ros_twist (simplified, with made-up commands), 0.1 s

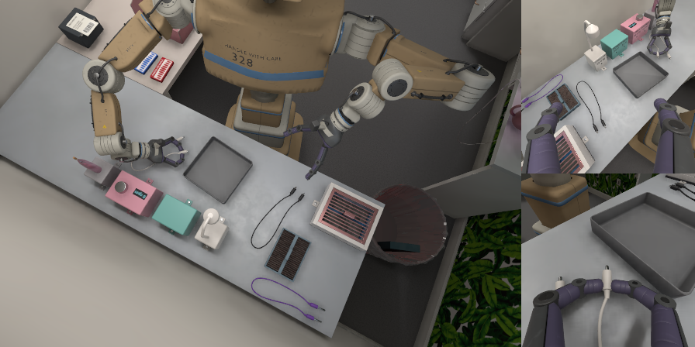R 347 -266 21, -30 70 -65, 92 39 0, 7, tips 0 -14 129, 0 10 130. L 372 155 309, 43 -53 -73, -83 -55 -9, 126, tips 0 75 146, 0 -74 147. Base. Camera 656 79 1087, -25 -3 -97, -18 98 2

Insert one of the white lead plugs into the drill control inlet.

right_twist: {linear: {x: 0.012, y: -0.010, z: 0.043}, angular: {x: -0.01, y: 0.00, z: -0.71}}
right_gripper: {position: 0.000}
right_thumb: {thumb_x: 0.000, thumb_y: -0.010, thumb_z: 0.005}
right_index: {index_x: 0.000, index_y: 0.010, index_z: 0.005}
left_twist: {linear: {x: -0.006, y: -0.002, z: 0.002}, angular: {x: 0.00, y: 0.00, z: 0.00}}
left_gripper: {position: 0.126}
left_thumb: {thumb_x: 0.000, thumb_y: 0.000, thumb_z: 0.000}
left_index: {index_x: 0.000, index_y: 0.000, index_z: 0.000}
cmd_vel: {linear: {x: 0.000, y: 0.000}, angular: {z: 0.00}}
